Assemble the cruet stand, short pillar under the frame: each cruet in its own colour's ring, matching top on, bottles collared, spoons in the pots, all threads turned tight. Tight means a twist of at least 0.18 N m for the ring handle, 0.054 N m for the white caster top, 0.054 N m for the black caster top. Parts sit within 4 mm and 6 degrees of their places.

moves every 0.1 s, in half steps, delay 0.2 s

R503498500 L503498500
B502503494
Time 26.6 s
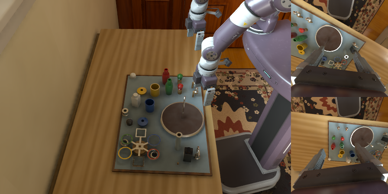C548 R547686499499600500525500403094e593577507 L552701431501600500525500403094e594589426

B507511481
B514521463
B521529447
B524533439
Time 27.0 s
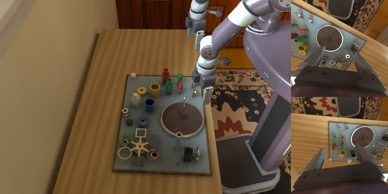C548 R548686501499600499519500402094e593577505 L549700433500600499520499402094e590589424

R497500493 B524533439
B522530445
B517522459
B509513476
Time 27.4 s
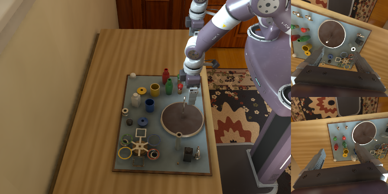C548 R546686500500600500502500400094e593577499 L536701433501600500502500400094e576589420

hold
hold
hold
hold
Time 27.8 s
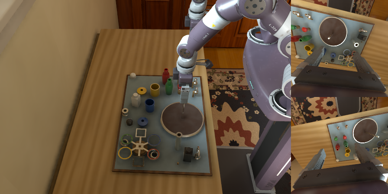C548 R547686502500600500498500400094e593577497 L534701435501600500498500400094e573589419

hold
hold
hold
L504498499
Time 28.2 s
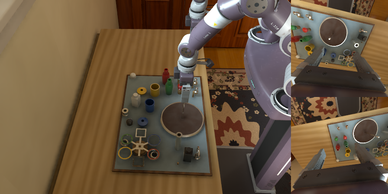C548 R547687502500600500498500400094e593577497 L533701435501600500498500400094e573589419

hold
hold
R491504492500502503500 L495502494500504500500
R478512485501504504500 L489506486500512500500
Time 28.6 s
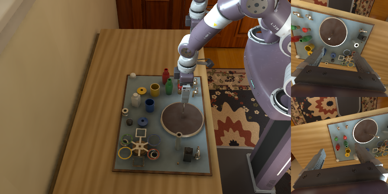C548 R547686502500600500498500400094e593577497 L534701435501600500498500400094e573589419

R456522474502508509500 L480514475500522500500
R437532463501512514460 L470520465500530500469
R419542452502514519460 L457528452500542500500
R408548446502516522460 L448532442500552503500
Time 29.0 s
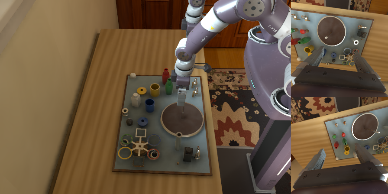C548 R538691497494600501492500400092e586580495 L529704430501600500484500401094e569592417

R403550442502518522486 L444536437500556503500
R403548442503518523500 L442538437498558501500
R403548442503518523500 L440538435498560501500
R404550444503518523500 L440538435500560503500
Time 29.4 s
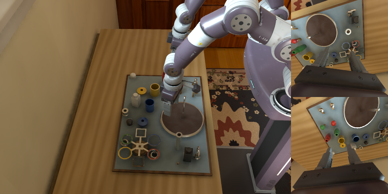C548 R518702485480598505479501402047e572591488 L517712418501600500446500416063e560600410

R404550444505518522500 L442538437500558503500
R404550444507518522500 L442538437498558501500
R402548445507518522500 L440538435498560501500
R402548448507518522500 L440540438500558503500
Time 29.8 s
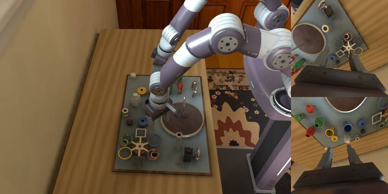C548 R497713473468594512466501406047e561607478 L505720404501600500416501446063e551611402

R405550448507518522500 L441540439500556503500
R406552450509518521500 L447540443500554503500
R415548455508514519500 L457536452500546503500
R430544464508512517500 L467532465498534501500
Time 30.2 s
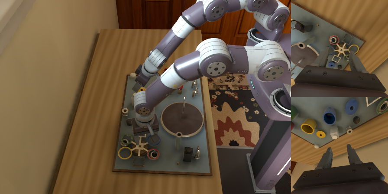C548 R477724461458588523454501411047e553631468 L492729391501600501401501485063e544626394

R453534476506508513500 L481524479498522501500
R477524490502504509500 L491516492500510503500
R493510498 L497506500500504503500
hold
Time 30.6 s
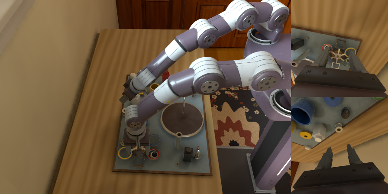C548 R466732455453583529448501415047e550651463 L487735385501600501400501503063e542635391

hold
R501498502
hold
hold
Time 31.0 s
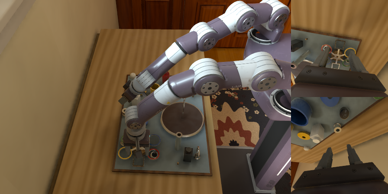C548 R466733455452583529448500415047e550652463 L487735385500600501400500504063e542636391

hold
R505496503 L504496502
R507494505 L505494503
hold
hold
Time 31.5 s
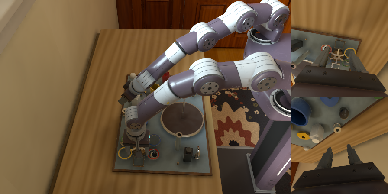C548 R466733455452583529448500415047e550652463 L487735385500600501400500503063e542635391

hold
hold
R504500502 L501500502
R504512502e497516500 L504510502e498518501
R504528502e497534500 L504526502e498534501
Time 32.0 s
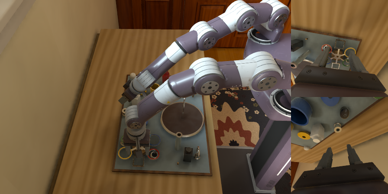C548 R466732455452583529448500415047e550651463 L487735386500600501400500503063e542635391

R502542503e498550501 L502542503e498548501
R501550502e498558501 L501552502e496556501
R501544502e500552500 L501544502e497550500
R504540502e500546500 L503540500e498546501
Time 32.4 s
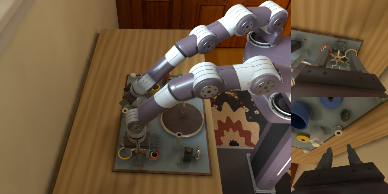C548 R467740456452583529448500415047e550660463 L487742386500600501400500503063e542643391

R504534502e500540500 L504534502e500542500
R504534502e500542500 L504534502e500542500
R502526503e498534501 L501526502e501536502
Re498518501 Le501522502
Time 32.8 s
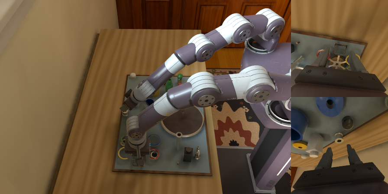C548 R466749455452583529448500415047e550669463 L487751386500600501400500503063e542652391

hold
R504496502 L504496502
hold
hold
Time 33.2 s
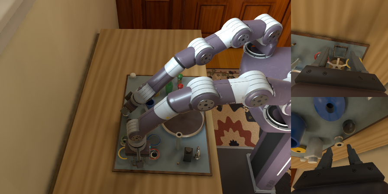C548 R466752456452583529448500415047e550670463 L487754386500600501400500503063e542654391

R504506502
R504514502
R507526502
R507534502
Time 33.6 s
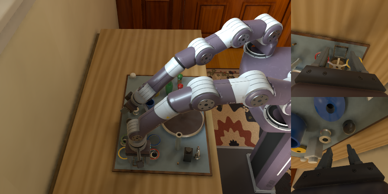C548 R467753456452583529448500415047e550671463 L487754386500600501400500503063e542654391

R504532502
R504522502
R504514502498500501470
R507512502
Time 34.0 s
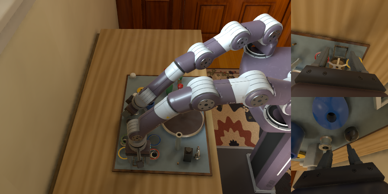C548 R467758456452583529448500415047e550677463 L487754386500600501400500503063e542654391

hold
hold
hold
hold
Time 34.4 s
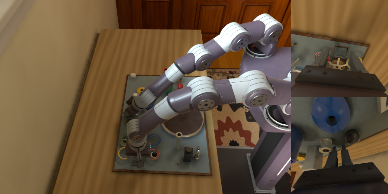C548 R467760455452583529448499415016e551678463 L487754386500600501400500503063e542654391

hold
hold
R502498503500500500530
hold
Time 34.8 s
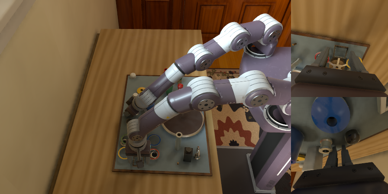C548 R467760456452583529448499415017e551678463 L487754386500600501400500503063e542654391

hold
hold
hold
hold
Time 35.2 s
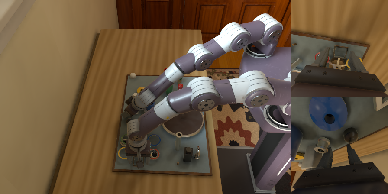C548 R467759455452583529448499415046e550678463 L487754385500600501400500503063e542654391

hold
hold
hold
hold
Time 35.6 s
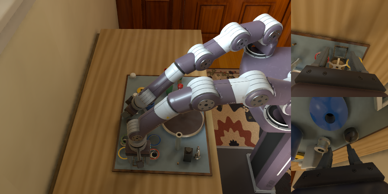C548 R466759455451582529448500415046e551678463 L487754385500600501400500503063e542654391

hold
R505496503
R504482502500500500500
R504464502
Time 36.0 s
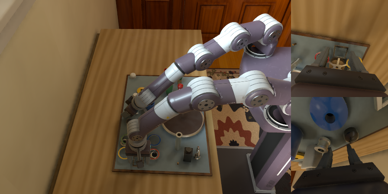C548 R467759455452583529448500415046e550677463 L487754386500600501400500503063e542654391

R505454503
R505464503
R505482503500502500500
R502496503
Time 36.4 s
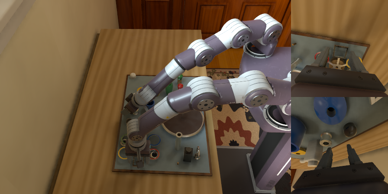C548 R467752456451582529448500414047e551669463 L487754386500600501400500503063e542654391

R501502502
hold
R504500502
hold
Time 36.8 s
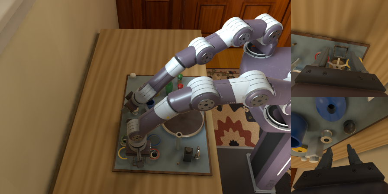C548 R467751456452582530448500415047e550670463 L487754386500600501400500503063e542654391

hold
hold
R511490504500506500500
R522480505500514500500
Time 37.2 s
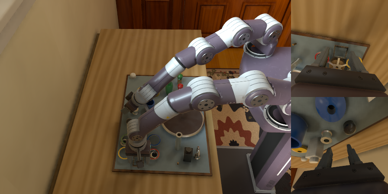C548 R467752456452582530448500415047e550670463 L487754386500600501400500503063e542654391

R537466508500524500500
R549464510500530500500
R546480509500528500500
R537506508500522500500
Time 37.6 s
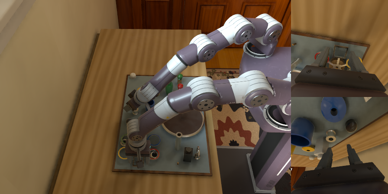C548 R474746457456582536435499424047e552662461 L487754386500600501400500503063e542654391

R521536507500514500500
R508554504
R504552502
R503540500500500500500
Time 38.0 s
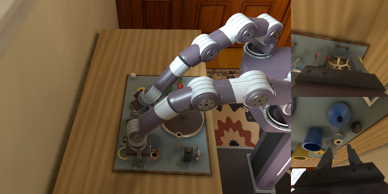C548 R478752458461582541427499431047e553667460 L487754386500600501400500503063e542654391

R504530502
R504522502
R501510502
hold
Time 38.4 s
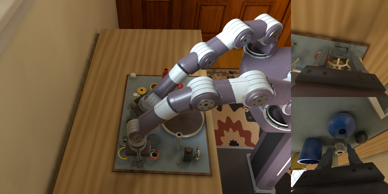C548 R478760458461582541427500432047e553674460 L487754386500600501400500503063e542654391

R502498503
R504498502500500500470
hold
hold
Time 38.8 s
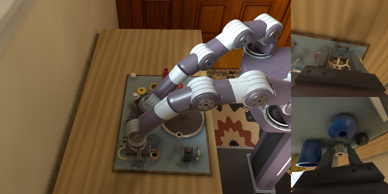C548 R478760458461582541427500432032e553675460 L487754386500600501400500503063e542654391

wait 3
R501488502
R504474502
R510446500
R522418498
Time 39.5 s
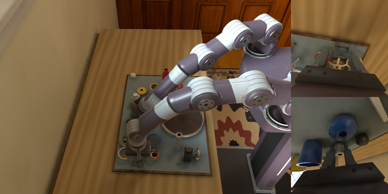C548 R478759458461582541427500431029e553672460 L487754386500600501400500503063e542654391

R543398493
R568392489
R588398486
R602412483
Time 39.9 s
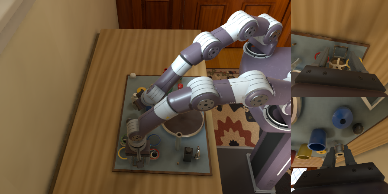C548 R484742456460582540428499431029e558650459 L487754386500600501400500503063e542654391

R610422481
R616430482
R617436480
R619440479
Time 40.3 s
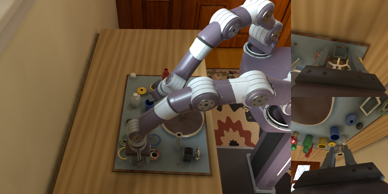C548 R505725452460582540428499431029e573629459 L487754386500600501400500503063e542654391

R610446481
R598458485
R571478489
R545494495
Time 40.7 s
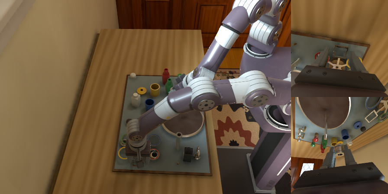C548 R529713448460582540428499431029e588616460 L487754386500600501400500503063e542654391

R519504498
R507506499
hold
R504500502
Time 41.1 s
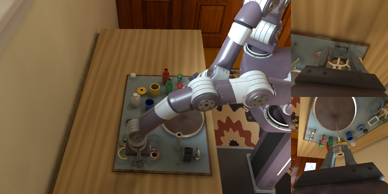C548 R536712447461583541427500431029e591616459 L487754386500600501400500503063e542654391

hold
hold
hold
hold
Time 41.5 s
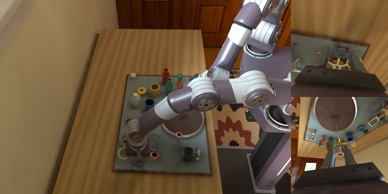C548 R537713446461583541427500431029e591616459 L487754386500600501400500503063e542654391

R501498502
hold
R501498502
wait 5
R501508502 L501498502
R501518502 L501500502
R501524502
R503526500 L501502502
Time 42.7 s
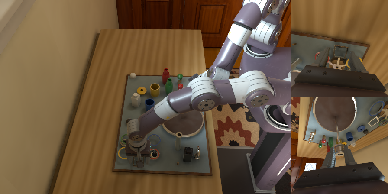C548 R536714446461583541427500431029e590617458 L487754386500600501400500503063e542655391

R503540500 L501504502
R503556500 L501504502
R502578503 L500506503
R502590503 L500508503
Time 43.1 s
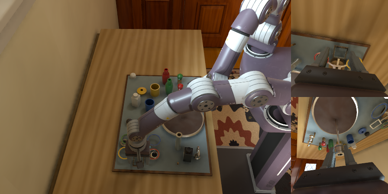C548 R536722446461583541427500432029e588623455 L487755386500600501400500503063e541656391

R502584503 L500510503
R503568500 L501510502498500501500
R504548502 L501510502
R504534502 L502508503
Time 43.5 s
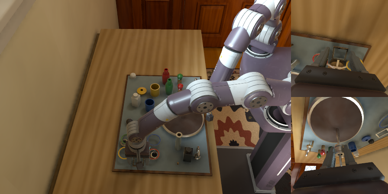C548 R536740446461582542427500432029e583635450 L486758386500600501400500503063e541658391

R502536503 L502506503
R502546503 L501506502
R503546500 L501506502
R503540500
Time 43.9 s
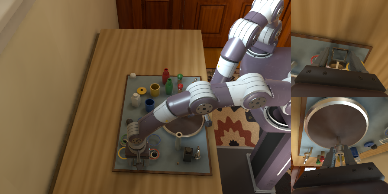C548 R536749446461582541427500431029e582643448 L486760386500600500400500503063e541660392

R503524500 L501500502
R501508502
hold
hold
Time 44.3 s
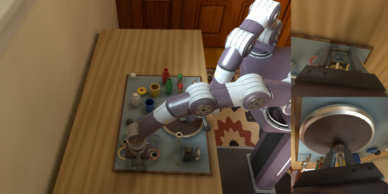C548 R536757446461582541427500431029e581648447 L486761386500600500400500503063e541661392

R502498503500500500513 L502498503499500498470
hold
L503498500
L503498500
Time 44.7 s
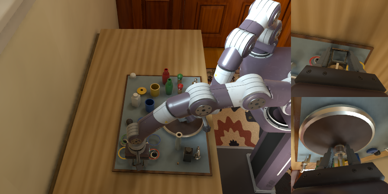C548 R536757446461583541427500431042e581648447 L486761386500600500400500503048e541661392

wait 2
R505492496
R509482493
R516464485 L501492502
R522454480 L501484502
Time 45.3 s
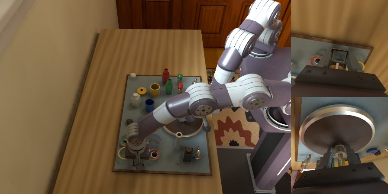C548 R537756445461583541427500431042e581646447 L486761386500600500400500504048e541661392

R524454478e515462490 L501468502e500496500
R520458484 L502452503
R512456493 L505428503
R503446500 L509412505
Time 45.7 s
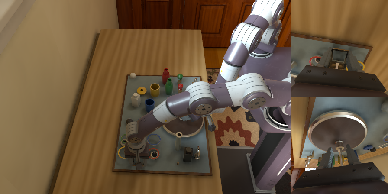C548 R541747441461583541427499431042e585639445 L486757386501600499400501504048e542658392

R495426507499500498500 L517404509
R487404516498500497496 L530402515
R474400528495500494500 L546408519
R458410544491500492500 L561420525
